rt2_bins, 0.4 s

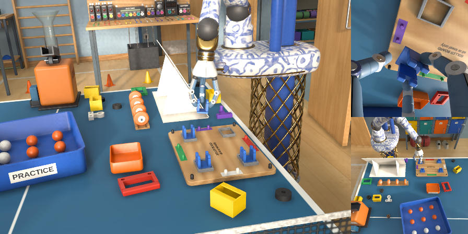R 349 477 134, 12 9 -99, 15 98 11, 46, tips 0 -39 147, 25 12 149, -25 11 149. Base. Camera 620 1656 566, -13 -92 -37, -99 16 -5

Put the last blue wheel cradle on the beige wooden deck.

0 75 147 98 126 125 154 198 128 128 128 128 128 128 128 128 128 128 128 128
